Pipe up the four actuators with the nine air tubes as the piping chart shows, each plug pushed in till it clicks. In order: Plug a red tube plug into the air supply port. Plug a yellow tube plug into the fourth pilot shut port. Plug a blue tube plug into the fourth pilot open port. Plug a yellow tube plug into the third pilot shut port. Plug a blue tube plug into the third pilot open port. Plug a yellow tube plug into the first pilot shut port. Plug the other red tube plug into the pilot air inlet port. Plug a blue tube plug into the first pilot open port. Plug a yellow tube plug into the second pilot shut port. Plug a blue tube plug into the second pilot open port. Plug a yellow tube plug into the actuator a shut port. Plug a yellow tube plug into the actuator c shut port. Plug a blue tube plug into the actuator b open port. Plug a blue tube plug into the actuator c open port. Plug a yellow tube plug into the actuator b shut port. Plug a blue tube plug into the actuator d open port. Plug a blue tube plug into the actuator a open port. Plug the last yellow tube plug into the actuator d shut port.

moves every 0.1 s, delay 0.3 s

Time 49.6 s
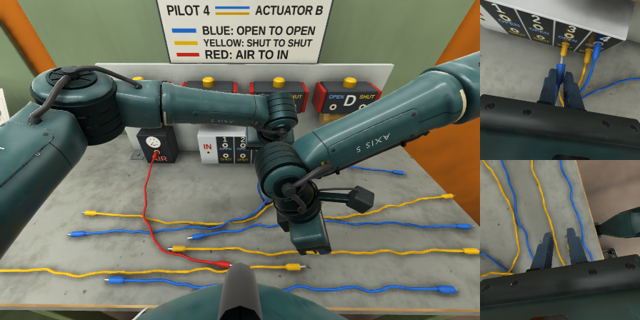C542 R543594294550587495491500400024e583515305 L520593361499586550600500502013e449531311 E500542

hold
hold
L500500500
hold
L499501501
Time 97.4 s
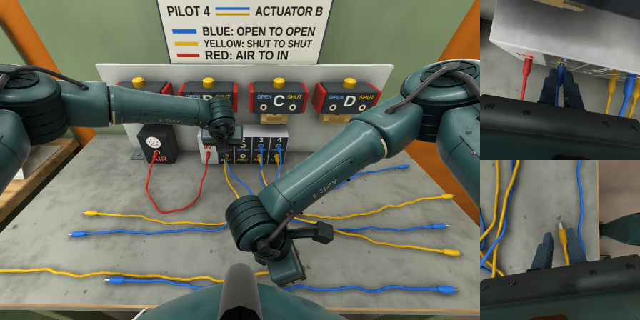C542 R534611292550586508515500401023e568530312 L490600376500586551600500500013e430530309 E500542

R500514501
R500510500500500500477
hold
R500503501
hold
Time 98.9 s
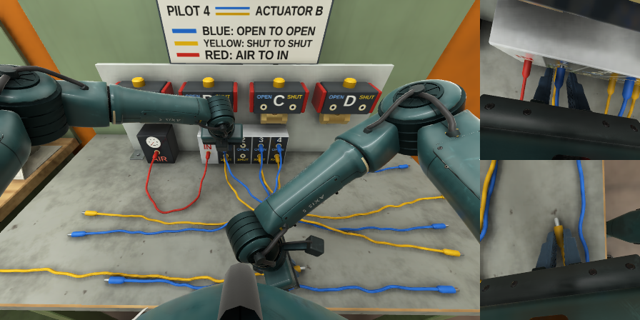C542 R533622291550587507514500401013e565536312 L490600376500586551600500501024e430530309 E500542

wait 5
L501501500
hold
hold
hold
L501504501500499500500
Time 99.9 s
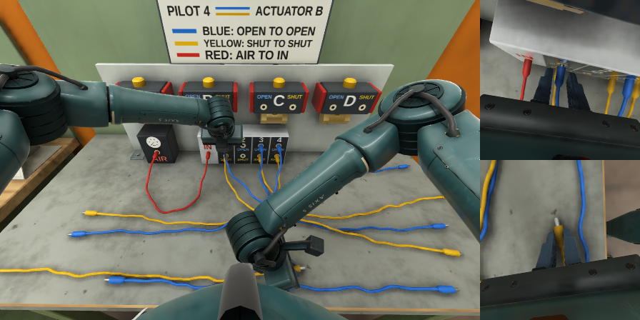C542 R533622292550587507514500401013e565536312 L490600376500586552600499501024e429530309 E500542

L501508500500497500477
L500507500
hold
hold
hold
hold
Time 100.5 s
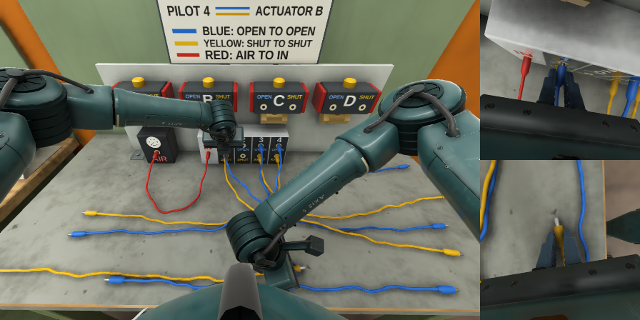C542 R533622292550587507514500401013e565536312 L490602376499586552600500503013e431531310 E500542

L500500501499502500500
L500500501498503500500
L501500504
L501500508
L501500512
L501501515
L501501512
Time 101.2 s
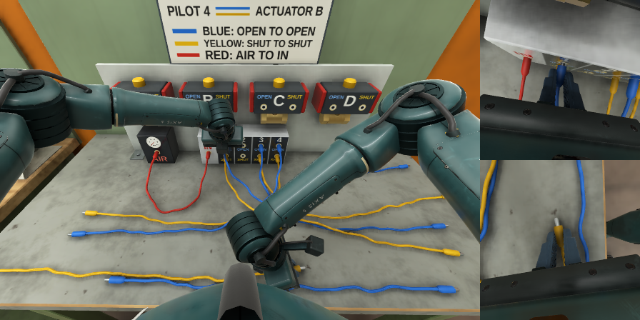C542 R533622292550587507514500401013e565536312 L490602376500587550600500501013e430531310 E500542

L501501512
hold
hold
L501501506
L501501500
L501501498
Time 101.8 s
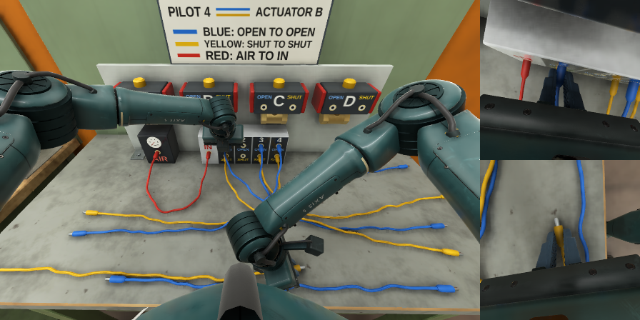C542 R533622292550586507514500401013e565536313 L490602378499588548600500501013e432532311 E500542

hold
hold
R501497502 L501500500500501500510
R501491502
R499480504500498500500 L500495498
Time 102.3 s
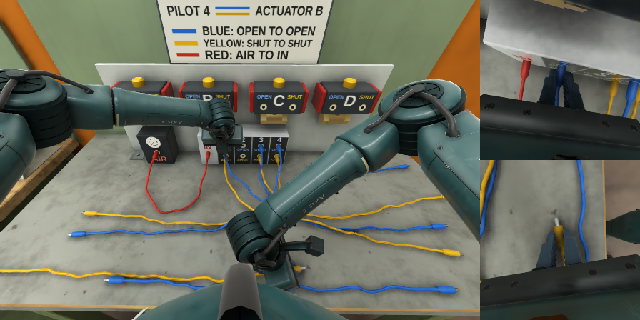C542 R533622291550587507514500401013e565536312 L490602377500586550600500501013e430532310 E500542

R497472508500495500500 L498491494500499500500
R493466517500489499500 L494487488500497500500
R489464527500482499500 L488485482500496500500e485484494
R484468539500475500500 L475486476500491500500e477482491
R480476546500470500500 L463490471499487500500e471484488
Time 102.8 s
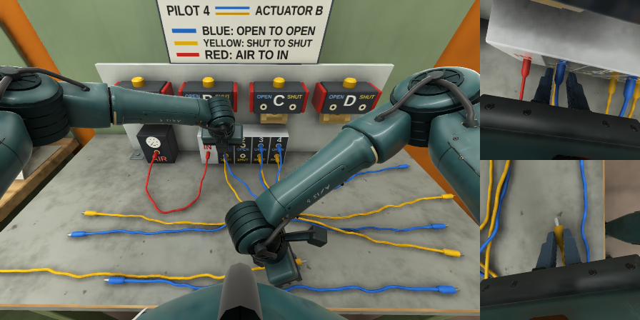C542 R533614293549587509517500402013e567530311 L490600376500586550600500501023e429530309 E500542

R478485550500467500500 L452496468499482500500
R477491552501466500500 L444501467500479500500
R477495552501466500500 L441503467500478500500
R476499551500466500500 L440504466500478500500
R476501551500466500500 L439504465499477501500
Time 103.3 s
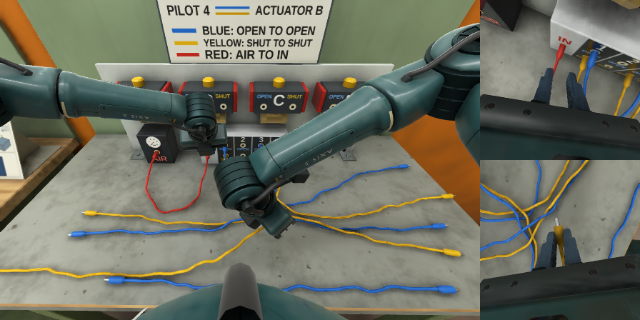C542 R524599314540587529560499420013e568519309 L475594362491587549598499520023e416522304 E500542

R476502550501466501500 L440503465499477501500
R477504549501469501500e503505501 L441503464499478500500
R478508548500474500500 L441504464500478500500
R481515544500481500500 L441504464500477500500
R486522538500488501500 L442504464499477500500
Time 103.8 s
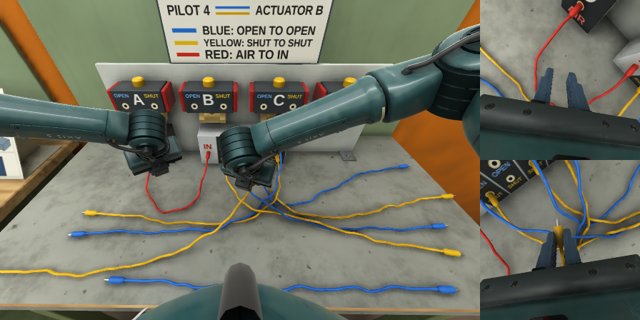C542 R511598341516587547595500470013e570520309 L443596344472587542582499557023e395522290 E500542

R492526529500494501500 L442504463499478501500e468519453
R496527520 L442504463499478501500
R499522512 L442505463499478500500
R500515507 L443506464500478500500
R500507503 L444508463500478501500
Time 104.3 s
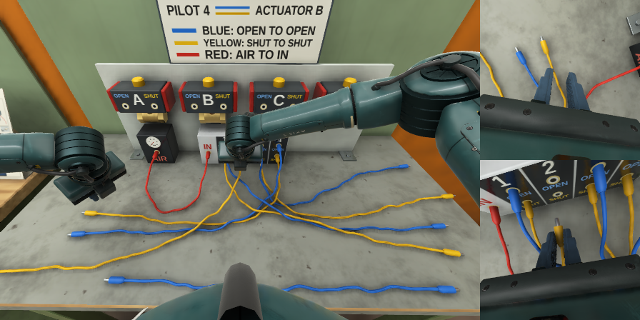C542 R503606363500587550600500500013e566528311 L412597325458587527553499585023e376529268 E500542

L444510464499479501500
R500501500 L445514465499481500500
L446517466500484500500
L452518470500489501500
L460515475500493501500
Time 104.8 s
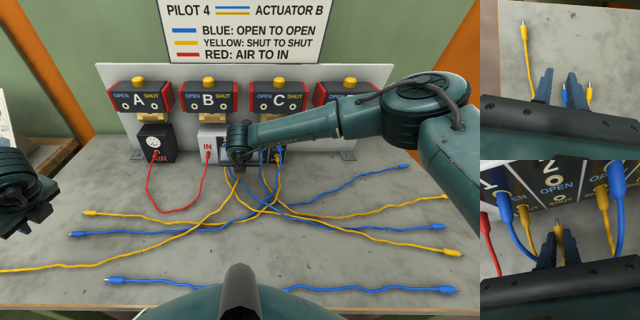C542 R502613367500587550600500500013e564533312 L382601305451587508516499599023e368540239 E500542

L472511483
L482508489500499500500
L492504495
hold
hold
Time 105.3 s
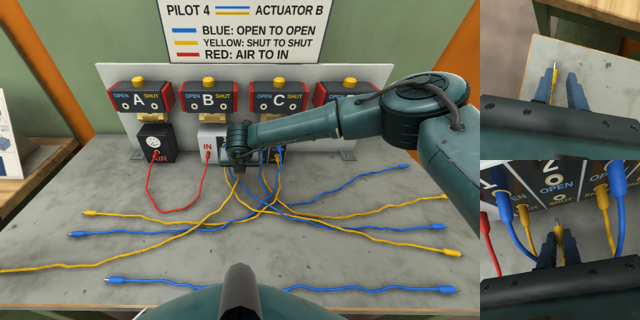C542 R502613367500587550600500500013e563533312 L358609290450587499497500600023e369547219 E500542

hold
L500500500
hold
R500500499
hold
R500500500
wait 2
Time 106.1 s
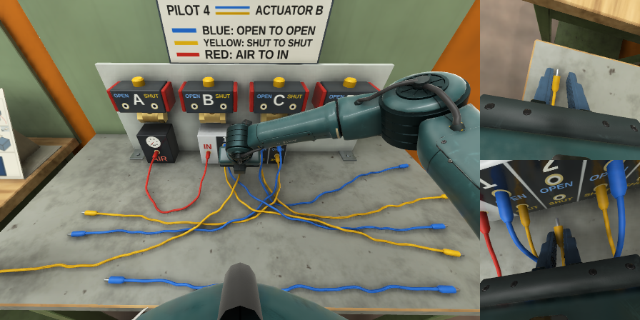C542 R502613367500587550600500500013e563533312 L356610289450587499497500600023e370547217 E500542

R503500505500499500500
R507500511
R508500514
R505500513
R502499512
R500500510
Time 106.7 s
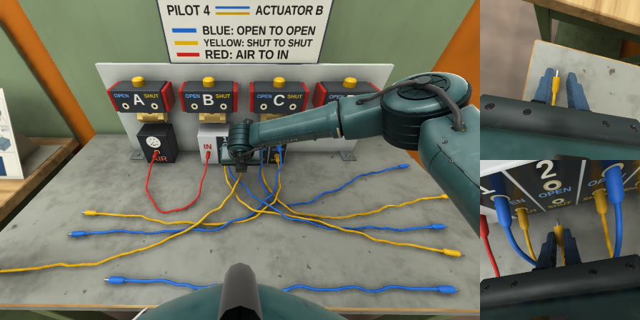C542 R504613369500587550600500501013e564533312 L356610289450587499497500600023e370547217 E500542

R500500508
R500500506
R500500505501500500500
hold
hold
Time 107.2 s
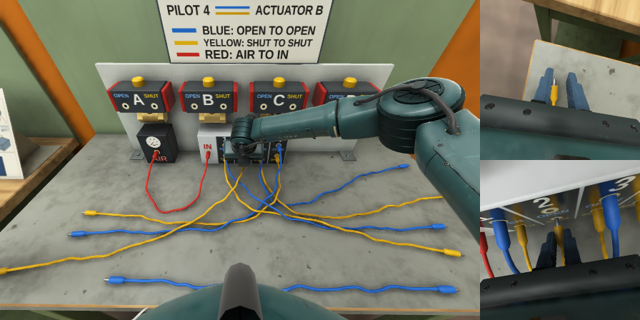C542 R505613374500587549600500501013e563535312 L356610289450587499497500600023e370547217 E500542

R500501507
R500500511
R500501513
R500501514
R500501512
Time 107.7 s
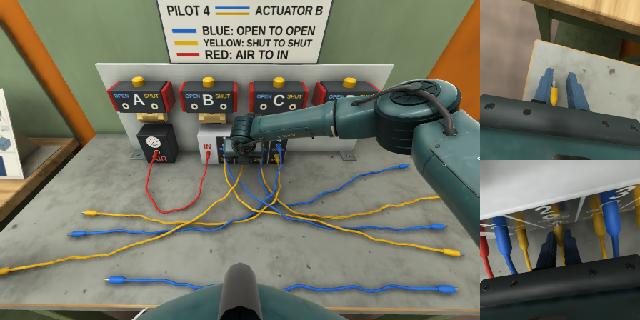C542 R505613376500587550600500501013e563535313 L356610289450587499497499600023e370548218 E500542

R500501509
R500501504
R500501499
R500501498
hold
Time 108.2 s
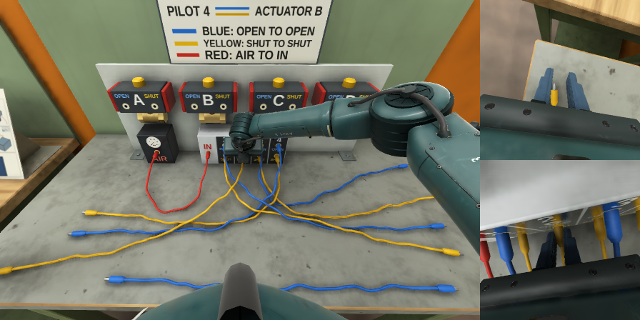C542 R505613378500587549600500500013e561537313 L356610289450587499497499600023e370548218 E500542

hold
R500500499500500500510
hold
R500496498
R501489495
R506481487500503500500
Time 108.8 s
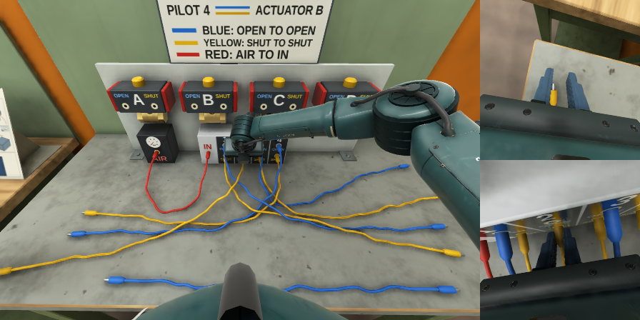C542 R505613377500586551600500501014e562536312 L356610289450587499497500600023e370547217 E500542

R513476479499506500500
R524474471499511500500
R535476465500517500500
R547483461500523500500e530476489
R556491457500527499500e533480487
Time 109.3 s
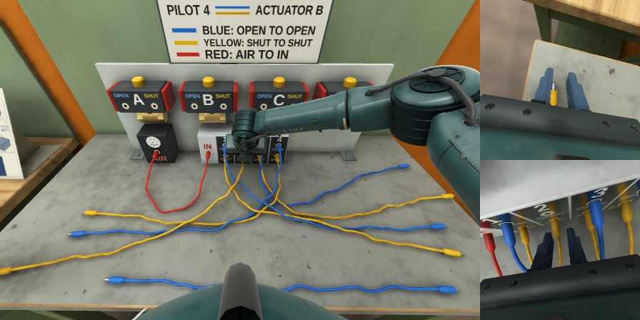C542 R508606372502586550600500496023e567530311 L356610289450587499497500600023e370547217 E500542

R560497455499530499500e534487486
R561500454499530500500e535492484
R560501453499530500500
R560500452500530499500
R560500451500530499500
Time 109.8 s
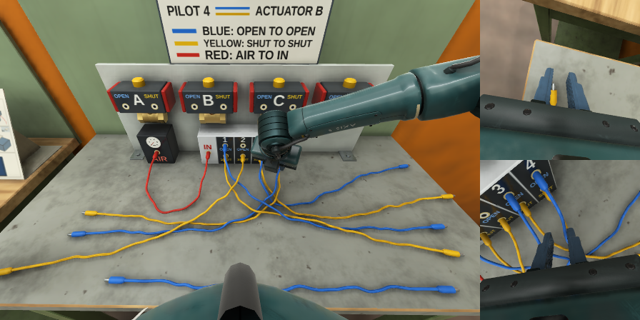C542 R532598351522586546590500456023e584519305 L356610289450587499497500600023e370547217 E500542

R560501450499530500500
R559501450499530500500
R558502451499530499500e547517461
R558504450499530499500e546521454
R558508450500529499500e543523446
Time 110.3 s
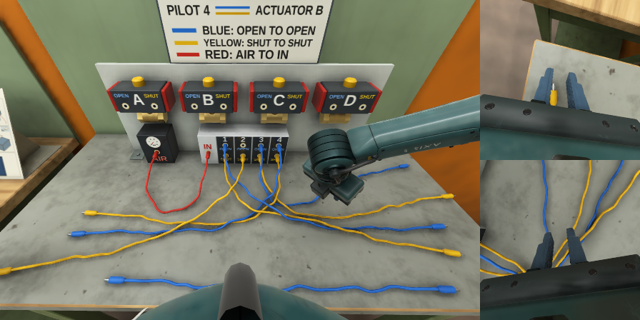C542 R564598325541587528555501416023e606518293 L356610289450587499497500600023e370547217 E500542

R556513451500527499500e541531437
R553517453499523500500e534539430
R548518458499518500500e525537430
R541516464499512499500e514528436
R529512475500507499500e506517453
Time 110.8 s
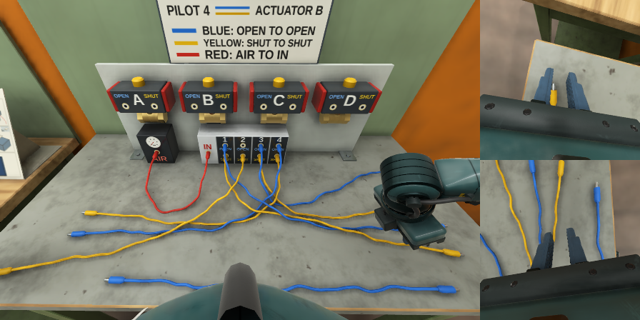C542 R594601300550587504506501400023e630530267 L356610289450587499497500600023e370547217 E500542

R519508484500503499500e503509470
R510504492e501503486
hold
hold
hold
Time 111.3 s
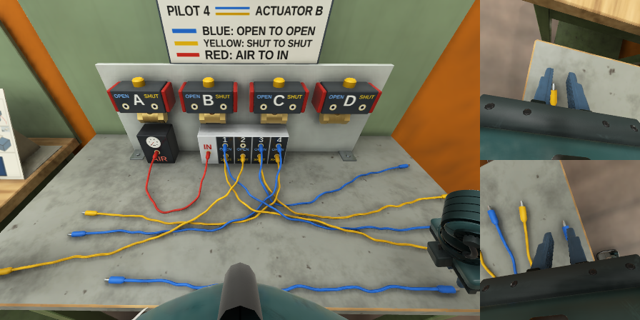C542 R612609284549587493486500401023e637543237 L356610289450587499497500600023e370547217 E500542

R499505499500501500500
R498511498500501500503
R497517498500501500500
R497521498500502500500
R497521498
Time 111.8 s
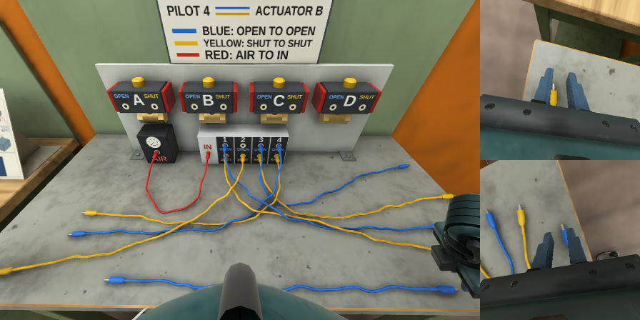C542 R613610283550587493486500401023e637543236 L356610289450587499497500600023e370547217 E500542

R499518499
R499514499
R500510500500500501474
R500505500
hold
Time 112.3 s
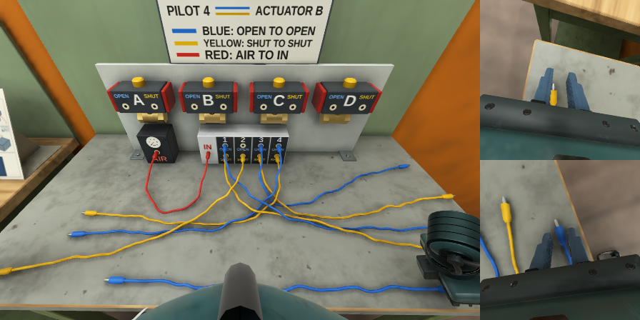C542 R612620282550586491483500401026e637542242 L356610289450587499497500600023e370547217 E500542

hold
hold
hold
R501497500
R500491501
R498481503500499500500
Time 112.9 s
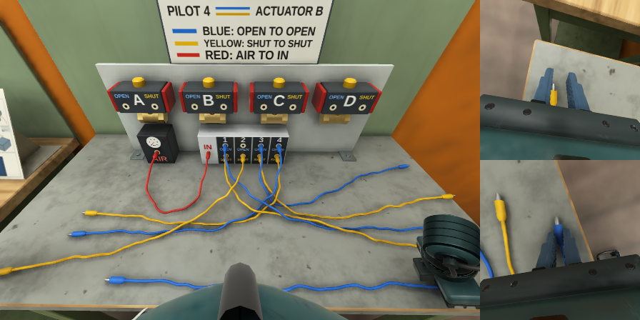C542 R612622282549587491483500401013e637542244 L356610289450587499497500600023e370547217 E500542

R494473507500497499500
R486469516500493499500
R476469525500488500500
R464472533500481500500e493492545
R456476538500477500500e487491555
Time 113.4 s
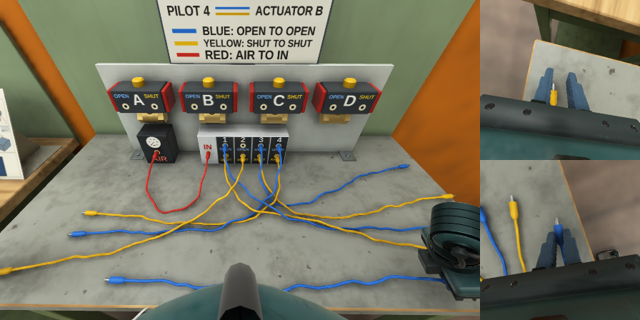C542 R610613284550587493487500401013e637542242 L356610289450587499497500600023e370547217 E500542

R448481538500474500500e478489562
R444485537500471500500e472487561
R442488537500470500500e469487556
R441490537500470501500
R440492539500470501500
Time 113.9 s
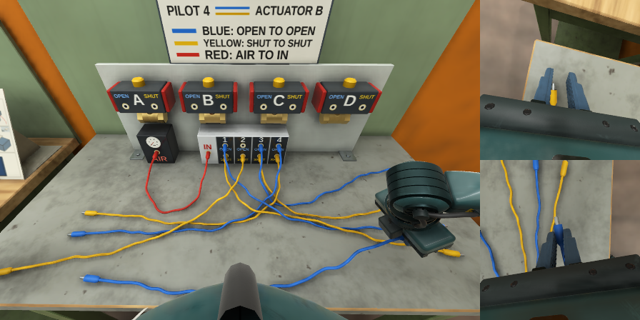C542 R588600302549586513526500403013e631537266 L356610289450587499497500600023e370547217 E500542

R441493540500471500500
R442493541500471500500
R442493541500471501500
R442493541500471501500e466492522
R441493541500471501500e468493519
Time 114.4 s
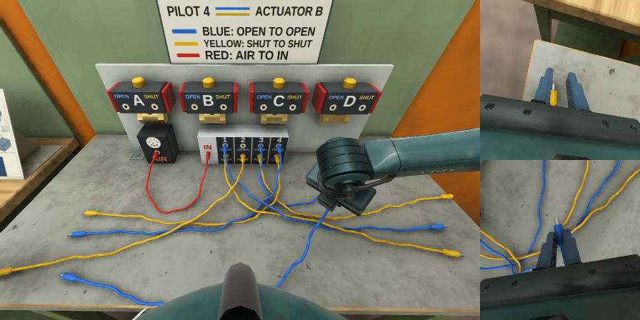C542 R556595323535586536573499431013e611532292 L356610289450587499497500600023e370547217 E500542

R442493540501471501500e466497517
R443493540501473501500e467498515
R446495539501478501500
R450498538500483501500
R460507535500489500500
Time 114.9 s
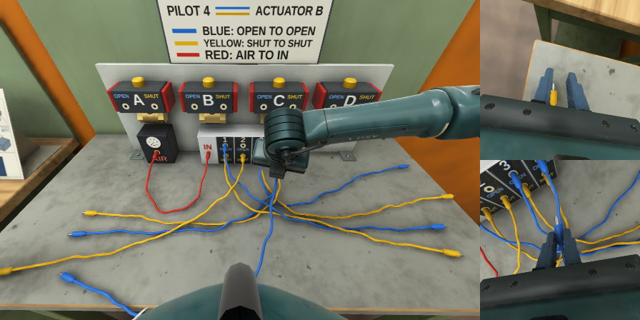C542 R525591344512587548597499478013e592529305 L356610289450587499497500600023e370548217 E500542

R472515531501494500500
R485522526
R495524520
R501520514
R503514509
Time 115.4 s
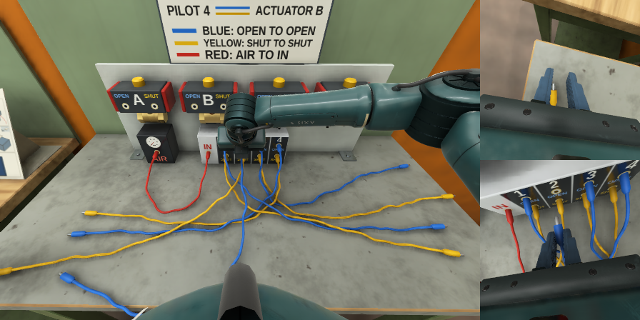C542 R502594362500587550600499501013e573532311 L356610289450587499497500600023e370547217 E500542

R502507504
hold
hold
hold
hold
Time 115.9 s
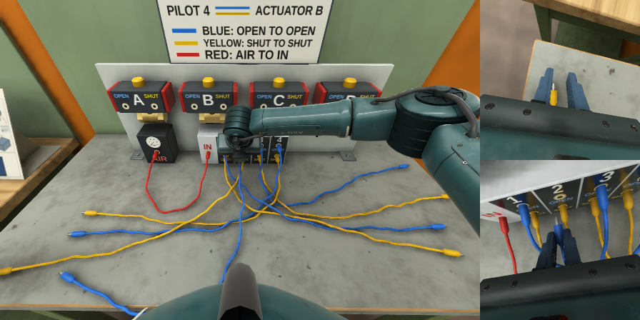C542 R502602367500586550600499500013e569537312 L356610289450587499497500600023e370547217 E500542

hold
R501500501
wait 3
R504500504 L507500500500497500500
R507500509 L514499500500493500500
R507500512 L521499499499491500500
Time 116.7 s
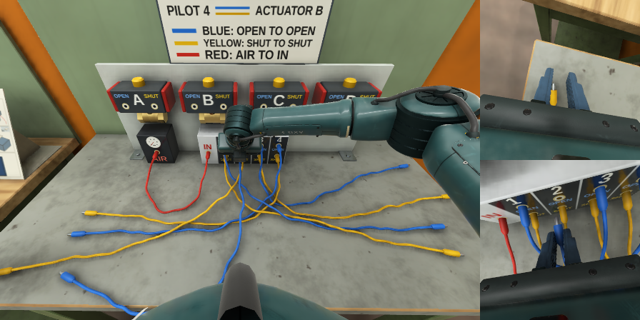C542 R502602367500586550600499500013e569537312 L356610289450587499497500600023e370547217 E500542

R505500512 L524500499499490500500
R503500511 L522500499500491500500
R500500509 L517500499500493501500
R499500507 L510500499
R500500506
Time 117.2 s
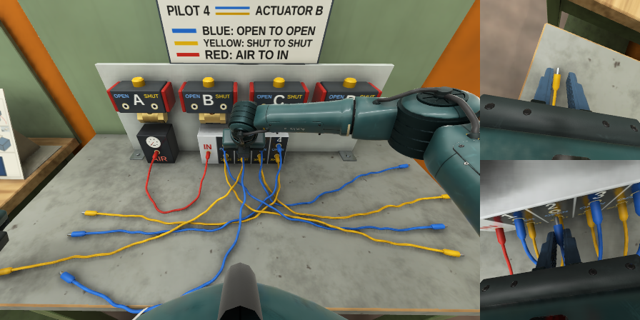C542 R505602372500586550600499500013e570538312 L366610289451587492484500599023e368546223 E500542

hold
hold
hold
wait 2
L499500501
hold
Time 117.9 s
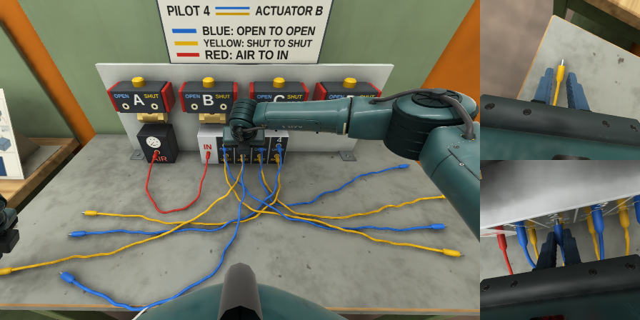C542 R505602375500587550600500500013e568538312 L369610289451587490479500598023e368544228 E500542

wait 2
R500500507
R501500512
R501500513
R501500514
R501500512
